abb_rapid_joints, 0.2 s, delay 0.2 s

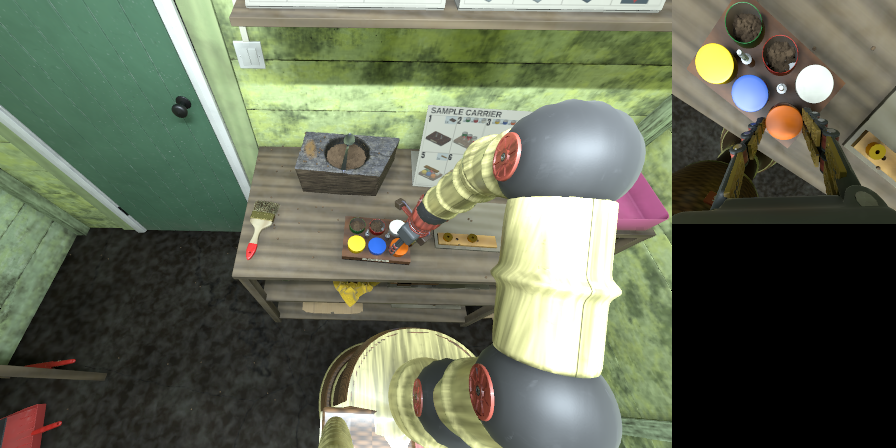R joints 5 2 47 109 22 16 116, 464 -6 869, 12 9 -99, 62 -78 0, 59. Torso joints 244. Base. Head 2 60. Camera 43 193 1719, 50 1 -86, 3 -100 0
MoveAbsJ [4.7,2.1,47.0,108.9,22.1,16.2,115.9], vmax, fine, tool0;
g_MoveTo 58.8;
Set_torso [243.6];
Set_base [0.0,0.0,0.0];
Set_head [1.7,59.6];

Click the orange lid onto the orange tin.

MoveAbsJ [2.4,6.8,41.9,109.4,10.6,18.2,129.3], vmax, fine, tool0;
g_MoveTo 45.0;
